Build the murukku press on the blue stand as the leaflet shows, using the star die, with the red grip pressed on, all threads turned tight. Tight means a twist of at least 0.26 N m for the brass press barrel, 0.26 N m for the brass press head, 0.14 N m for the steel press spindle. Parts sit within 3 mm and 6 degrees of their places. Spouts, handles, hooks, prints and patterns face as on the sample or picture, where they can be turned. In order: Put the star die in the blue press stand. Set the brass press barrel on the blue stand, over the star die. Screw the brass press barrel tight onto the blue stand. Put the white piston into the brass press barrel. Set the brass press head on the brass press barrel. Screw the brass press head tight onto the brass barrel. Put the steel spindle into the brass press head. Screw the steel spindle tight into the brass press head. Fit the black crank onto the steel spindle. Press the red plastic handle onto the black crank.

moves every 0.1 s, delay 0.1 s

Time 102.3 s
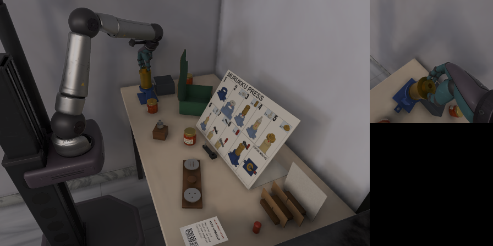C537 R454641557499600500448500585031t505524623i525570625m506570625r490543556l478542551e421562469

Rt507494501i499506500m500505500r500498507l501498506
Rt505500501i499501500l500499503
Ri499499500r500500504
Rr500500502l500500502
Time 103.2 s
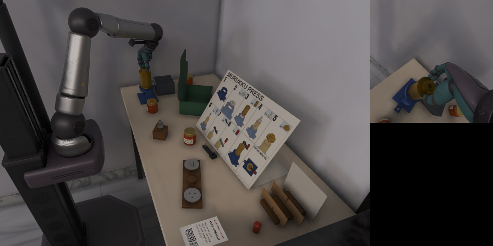C537 R454640557499600500448500586047t514516625i524578625m506578625r490541565l478540558e421562468

R507463477t501503500i500498500m500498500r500499500
R511467461t501512498i499494499m500494499r500500499l500500499
R512476449t500498500i500499500m500499500r500500501l500500501
R511489441l500500501
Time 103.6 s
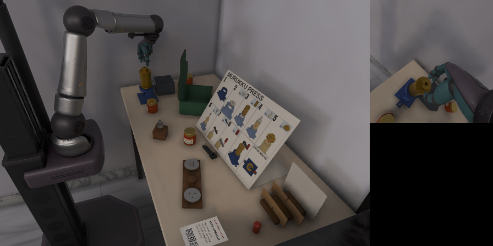C537 R456629551500600500448500586038t515522624i524574625m506575625r490540566l479539559e419559462

R511498438500500500500i501503501r500500501
R511506438
R511511439i500501500
R512516440
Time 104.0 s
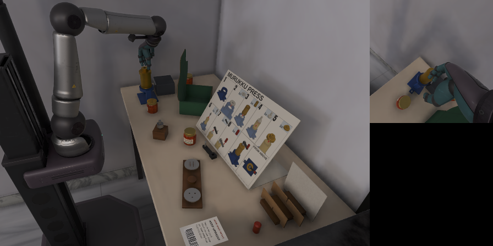C537 R460627530500600500449500586040t515519624i524575626m506574625r490540567l479539560e415555450

R513519441500501500500
R514522442
R515524443
R516526444499501499500
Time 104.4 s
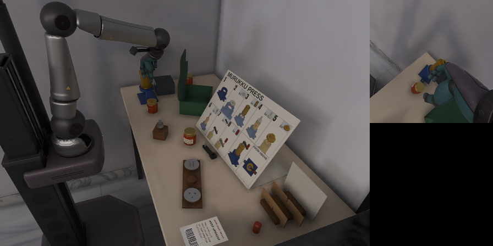C537 R464633512500600501449499586040t515519624i524575626m506574625r490540567l479539560e412553443

R517528445e505501501
R518530446499501500500
R518532448500501500500
R518532452500502500500
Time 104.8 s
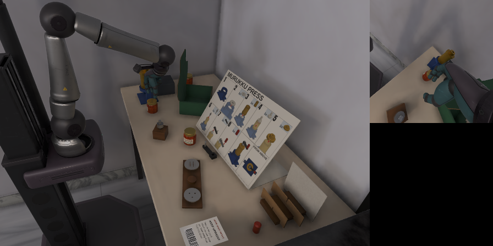C537 R471644491500600500450500587040t515519624i524575626m506574625r490540567l479539560e413553443

R517531457
R514526467
R510521477
R505513487
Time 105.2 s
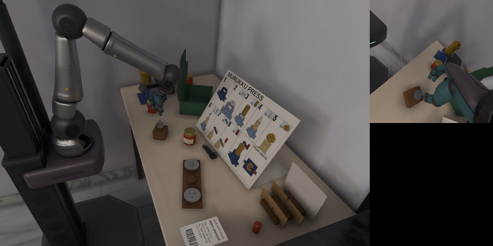C537 R477655476500600501452499588040t515519624i524575626m506574625r490540567l479539560e421555445

R502506493
hold
hold
hold
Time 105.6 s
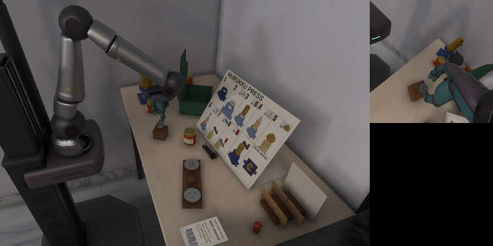C537 R478658472500600500452500588040t515519624i524575626m506574625r490540567l479539560e424556446

hold
hold
R499499500
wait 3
R500507500
R500514500
R499520500
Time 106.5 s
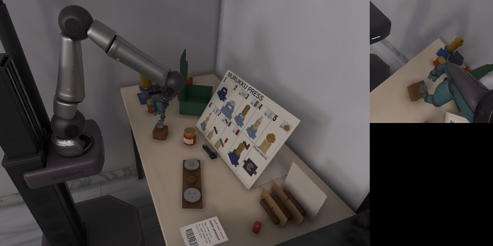C537 R478658473500600500452500588040t515519624i524575626m506574625r490540567l479539560e424556446

R499521500
R499521499
R499518499
R500512499
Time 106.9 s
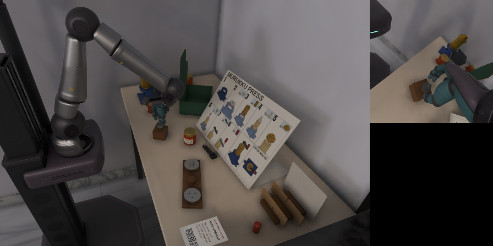C537 R478666473500600500452500588040t515519624i524575626m506574625r490540567l479539560e428558448

hold
hold
R499500499
hold
hold
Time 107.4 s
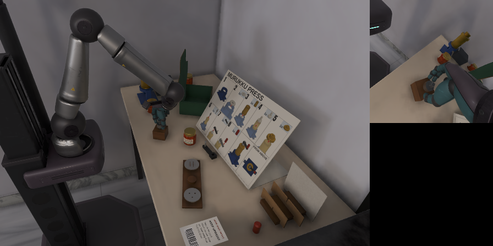C537 R478669473500600500452500588040t515519624i524575626m506574625r490540567l479539560e430559449

hold
R499500499t500512500i500488500m500488500
hold
Rt500511500i500489500m500489500
R499500499t500504499i499498499m500500499r500500499l500500499
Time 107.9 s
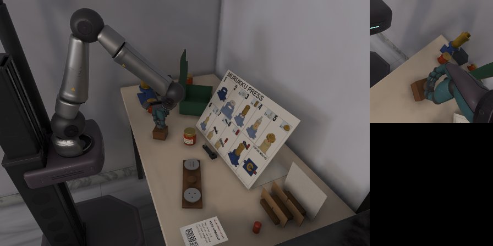C537 R478669473500600500452500588024t515527625i524566626m506565626r490540567l479539560e430559449

Rt501514495i499495497m500497497r500500497l500500498
Rt502523492i498490496m500492496l501500497
Rt503523492i498488496m500490496r500500497
Rt502522493i498486496m499488496r500500497l501501497
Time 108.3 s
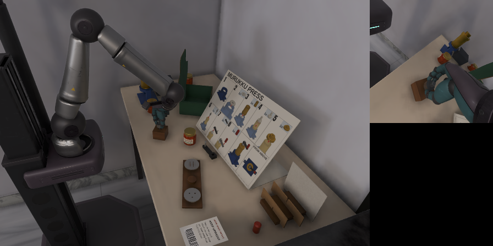C537 R478669473500600500452500588022t515529624i524566625m506566625r490540564l479539558e430559449

Rr500500497
Rr500500497l500500498
Rt502523492m500490496r500500497l500500498
hold
Rr500501497l500501498
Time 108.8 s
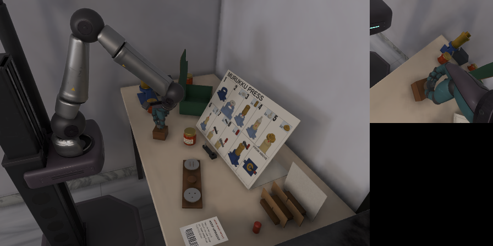C537 R478669473500600500452500588021t515529624i524565625m505565625r491540560l479539554e430559449

R500498499
R500491499e494498502
R500483499r499501498l500501498
R499477500
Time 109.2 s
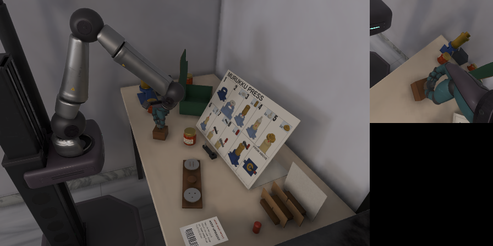C537 R479669473500600500452500588021t515529624i524565625m506565625r491541558l479540553e430558449

R499475499
R499474500500501500500r500502499l500501499
R498473501
R495468509500504500500
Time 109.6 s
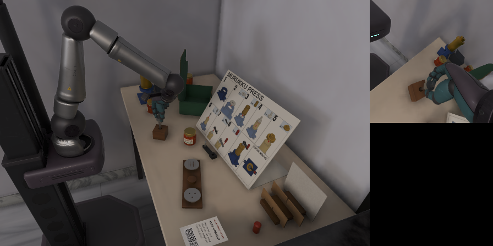C537 R478659473500600500452500588021t515529624i524565625m506565625r490542556l478542551e425556447

R490463518500507500500
R485459530500511500500
R481458539500513500500
R480459546500515500500
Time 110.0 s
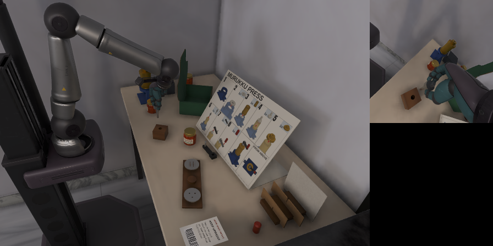C537 R476649479500600500459500591021t515529624i524565625m506565625r490543556l478542550e415554442

R479461549500515500500
R479463551501514500500
R480465552501513500500
R481466553501512500500
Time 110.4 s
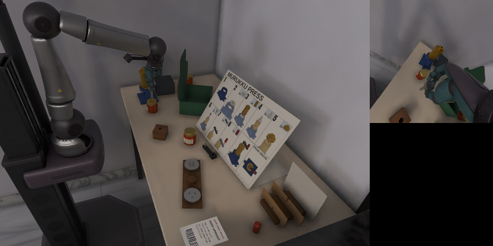C537 R468634498500600499477501597021t515529624i524565625m506565625r490543556l478542550e405552436

R482468555501511500500
R482470556501510500500
R483473557501510500500
R484476558500510500500
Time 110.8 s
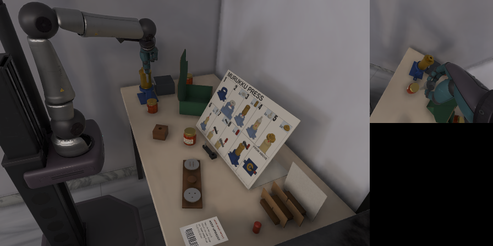C537 R462624515500600500488500599021t515529624i524565625m506565625r490543556l478542550e403552434

R485479560500509500500
R486483562501509500500
R487489562501509500500t501523492
R488500558501510500500
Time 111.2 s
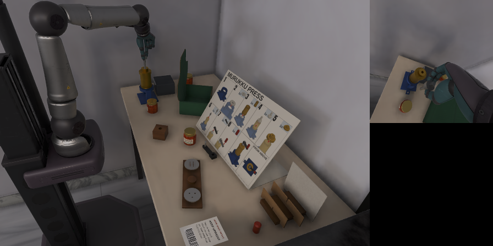C537 R457616536500600499500501600021t515529624i524565625m506565625r490543556l478542550e406552441

R491509550501510500500e507507534
R493516535501508500500
R496518520501506500500
R498513508
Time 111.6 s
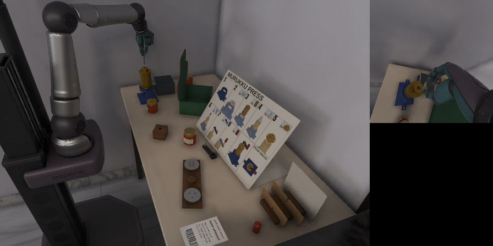C537 R454619556500600499512501599021t515529624i524565625m506565625r490543556l478542550e409555452

hold
hold
hold
hold
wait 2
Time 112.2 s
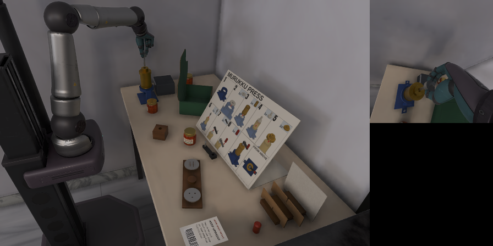C537 R454622557500600500514500599021t515529624i524565625m506565625r490543556l478542550e410555454

R500499497
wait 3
R499499499
hold
R499500499
R499502499500499500500
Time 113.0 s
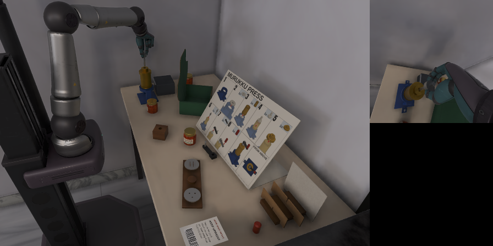C537 R454622557500600500514500599021t515529624i524565625m506565625r490543556l478542550e410555454

R499506498500498500500
R499511498
R500513498
R500514499
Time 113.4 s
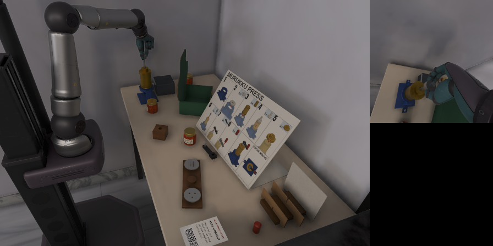C537 R453624557500600500512500599021t515529624i524565625m506565625r490543556l478542550e410555454

R500514499
R499515498
R499515498
R499514498
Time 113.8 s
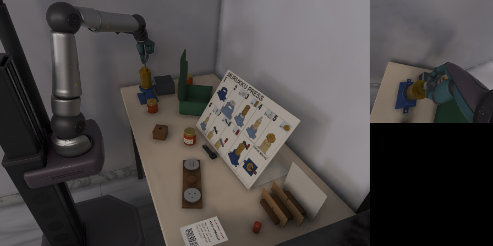C537 R454631557500600500512500599021t515529624i524565625m506565625r490543556l478542550e411556455

R500511499
hold
hold
hold
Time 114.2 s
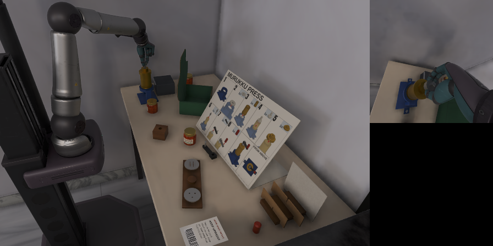C537 R454633557500600500512500599021t515529624i524565625m506564624r490543556l478542550e411556456

R499502499499515500500
R499500499499531500500
R499499499499542500500
R499499499500546500500
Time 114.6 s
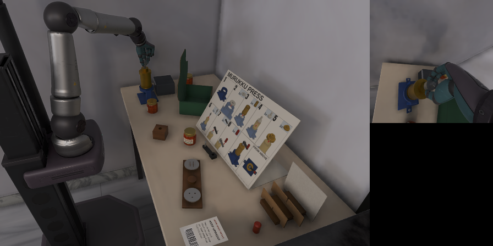C537 R453633557500600499533501594021t514529624i524565625m506565624r490543556l478542550e409555456

R499499499500547499500
R500499499500549499500e467507522
R500499499500555499500
R500499499500563499500t502522493i498488497m500491497
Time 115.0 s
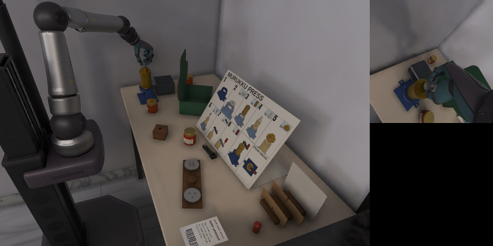C537 R453633557499600499578501562021t514529624i524565625m506565625r490543556l478542550e399556459

R500499499500567499500
R500499499500569498500
R500499499499569499500t502521493i498489497
R500499499499564499500t502514496i499493498m500494498
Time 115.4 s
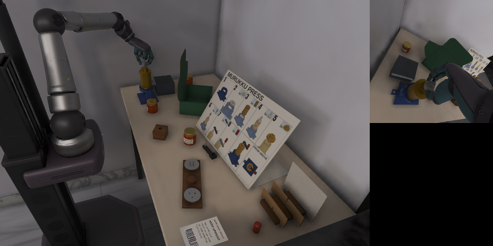C537 R453633557499600501599501488021t514528624i524565625m506565625r490543556l478542550e388565476

R500499498499545500500t501504499i500498499m500498499
R500498498500518500500t500499500i500501500m500501500
R500498498500481500500t500497500i500503500m500503500
R499497498500452500500t501495500i500506500m500505500
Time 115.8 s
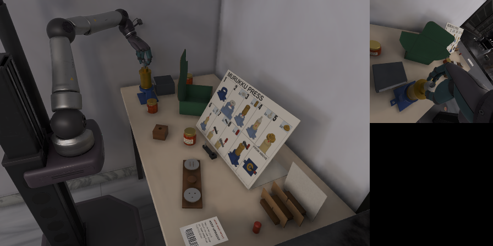C537 R454633557500600500584500445025t513526624i524566625m506566625r490543556l478542550e389576491

R499497498500434500500t501495500i500506500m500507500r500499502l500499501
R499498498500429500500t501496500m500504500r500498506l501498505
R499500499500430500500t501498500r500498505l501497505
R498500499501433499500t501500500r500498507l501498506
